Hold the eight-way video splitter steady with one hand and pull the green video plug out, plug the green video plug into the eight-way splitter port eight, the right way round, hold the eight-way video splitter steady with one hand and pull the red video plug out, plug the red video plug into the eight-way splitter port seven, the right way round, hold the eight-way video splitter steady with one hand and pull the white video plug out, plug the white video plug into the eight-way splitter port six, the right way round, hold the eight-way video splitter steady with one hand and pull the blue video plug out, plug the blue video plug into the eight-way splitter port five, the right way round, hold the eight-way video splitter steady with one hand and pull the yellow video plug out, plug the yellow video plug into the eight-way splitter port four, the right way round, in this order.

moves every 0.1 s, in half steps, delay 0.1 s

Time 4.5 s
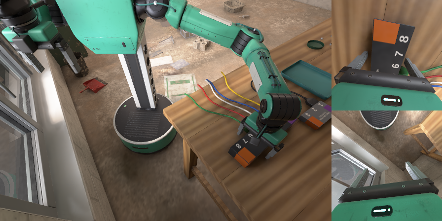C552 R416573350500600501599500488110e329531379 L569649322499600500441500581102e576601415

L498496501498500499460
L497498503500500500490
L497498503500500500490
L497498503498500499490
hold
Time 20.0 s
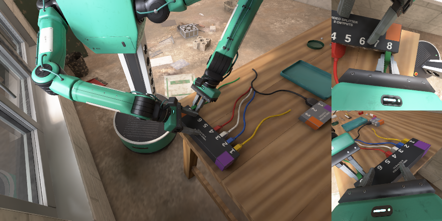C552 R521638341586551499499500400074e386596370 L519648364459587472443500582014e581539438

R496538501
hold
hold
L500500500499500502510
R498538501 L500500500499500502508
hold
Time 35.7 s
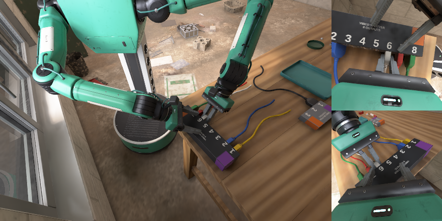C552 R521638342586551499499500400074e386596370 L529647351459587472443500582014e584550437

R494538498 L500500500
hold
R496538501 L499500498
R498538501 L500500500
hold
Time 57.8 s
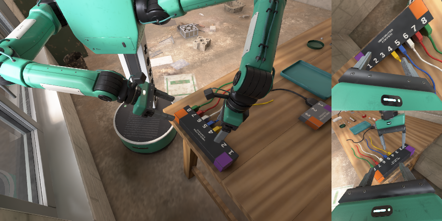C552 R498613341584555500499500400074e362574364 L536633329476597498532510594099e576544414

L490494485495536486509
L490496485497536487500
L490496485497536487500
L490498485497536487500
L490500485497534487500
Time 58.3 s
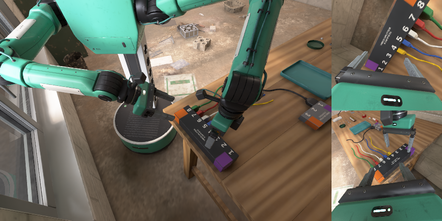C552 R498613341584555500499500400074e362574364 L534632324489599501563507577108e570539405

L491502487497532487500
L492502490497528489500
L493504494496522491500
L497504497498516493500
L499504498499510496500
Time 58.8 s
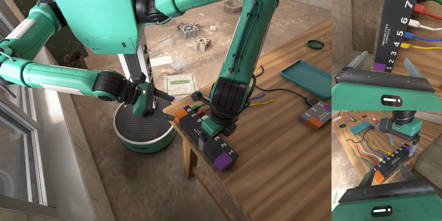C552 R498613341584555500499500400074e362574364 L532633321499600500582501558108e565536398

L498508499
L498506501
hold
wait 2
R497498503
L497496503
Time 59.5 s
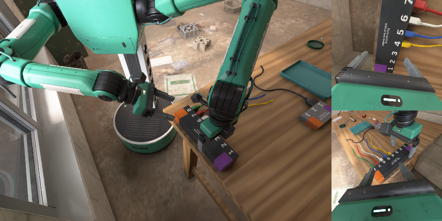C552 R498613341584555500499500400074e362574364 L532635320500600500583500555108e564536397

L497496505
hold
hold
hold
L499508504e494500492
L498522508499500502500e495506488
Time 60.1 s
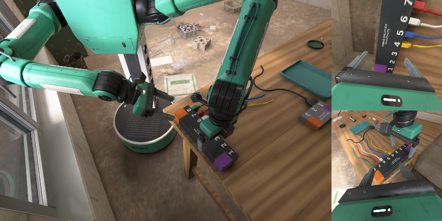C552 R498614341584555500499500400074e362574364 L532635321500600500583500555108e564536397

L498536508
L499544504
L499544502
L498536501
L498522501
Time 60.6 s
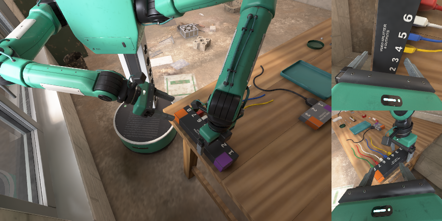C552 R498614341584555500499500400074e362574364 L532645321499600500583500555108e563539394

L498510501
L499504504
L499500504
hold
L498496501500500500460
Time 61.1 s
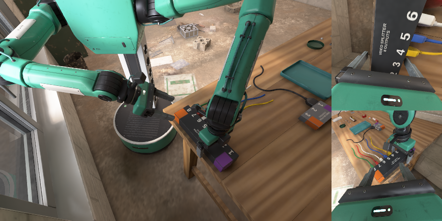C552 R498614341584555500499500400074e362574364 L532649321499600500583500555108e563541392

L498496501500500500460
L499498504500500500460
L499498504498500499460
L497498503498500499490
L497498503500500500490
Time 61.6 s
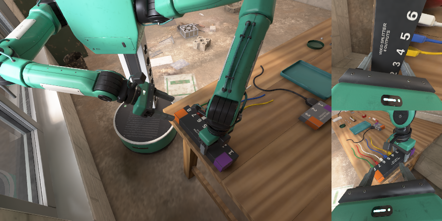C552 R498614341584555500499500400074e362574364 L532649321500600500583500555075e563540392

L497498503500500500490
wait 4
L506496500500496500500
L517494498500490500500
L531494494500482500500
L539494492498476499500
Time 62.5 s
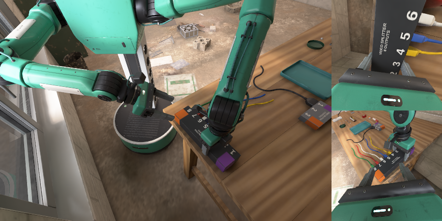C552 R498613341584555500499500400074e362574364 L534649321500600501581500559075e563541392

L548494492498470499500
L554494491498466499500
L555494494498466499500
L554494498498468499500
L554494500498466499500
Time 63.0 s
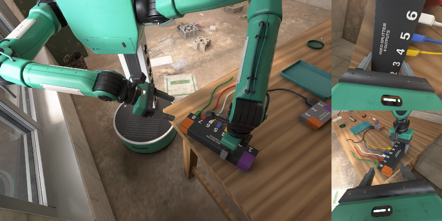C552 R498614341584555500499500400074e362574364 L548649319499600500561500579075e566543395

L553494504498466499500
L548494506498466499500e504500507
L547494508498466499500e505502505
L545494510500468500500
L546494512500468500500
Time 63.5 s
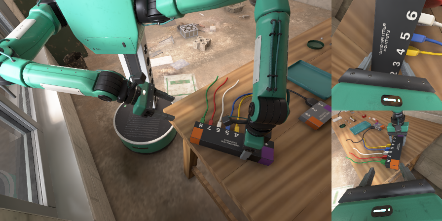C552 R498613341584555500499500400074e362574364 L563649320499600500530500595075e569544400

L542492513498466499500
L542492515498466499500
L539492516498466499500
L536492520500466500500
L534492521500466500500
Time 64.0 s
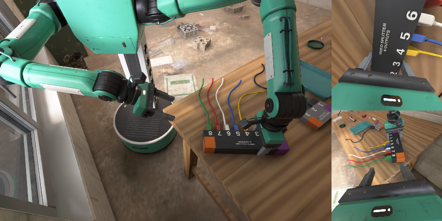C552 R498614341584555500499500400074e362574364 L574649323499600500503500600075e572546404

L534492521500466500500
L531492523498468499500e505500512
L528492526498468499500
L526492527500466500500
L526492527500466500500
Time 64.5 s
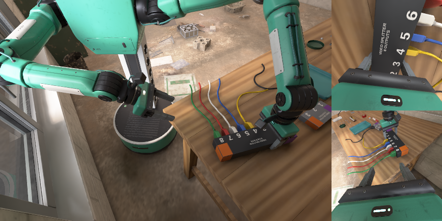C552 R498614341584555500499500400074e362574364 L583649329500600500472500596075e575546410

L525492529500468500500
L521492530500468500500
L516492527498472499500
L513492522498478499500
L508494517500484500500
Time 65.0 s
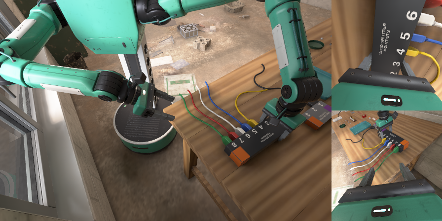C552 R498614341584555500499500400074e362574364 L589649336500600499447500585075e578547417

L503496511500488500500
L502496507
L501496504
hold
hold
L499496504499496498535
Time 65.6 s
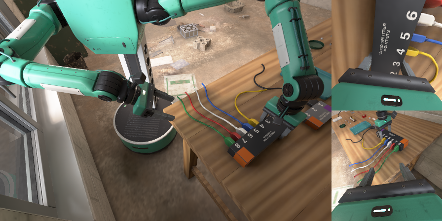C552 R498614341584555500499500400074e362574364 L590649337499600500442500582075e579547418

hold
L499496504
hold
L499488504
L499468504e496486499
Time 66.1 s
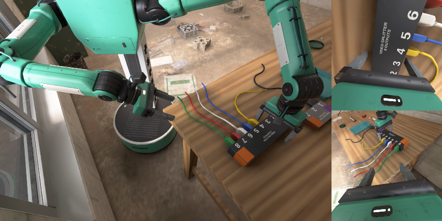C552 R498614341584555500499500400074e362574364 L590649337500600499441501581110e579547419

L497446503e495474505
L497428503e495470511
L490418508e494466515
L479414509e490460516
L468420510e488458515
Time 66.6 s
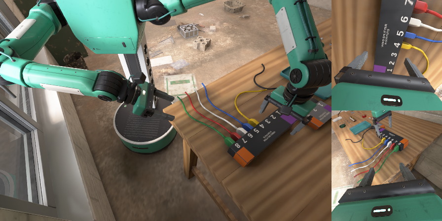C552 R498614341584555500499500400074e362574364 L590634337500600499441501581110e578539423

L462432513e488462513
L464448511e489470510
L475468510
L484482506
L493492504
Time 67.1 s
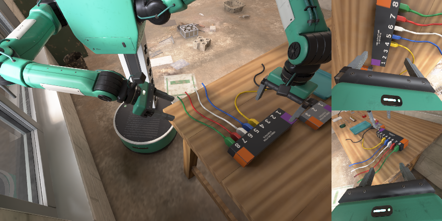C552 R498614341584555500499500400074e362574364 L581618340501600499441501581110e575529427

hold
hold
hold
hold
hold
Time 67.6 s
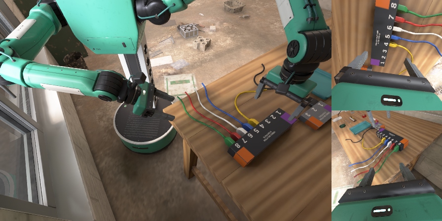C552 R498614341584555500499500400074e362574364 L581618340500600500441501581110e575529428

hold
hold
hold
hold
hold
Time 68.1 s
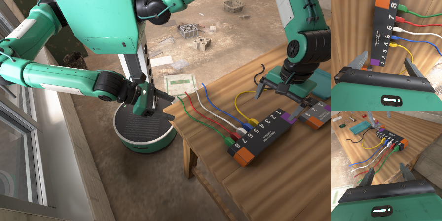C552 R498614341584555500499500400074e362574364 L581618340500600500441501581110e575529428

done
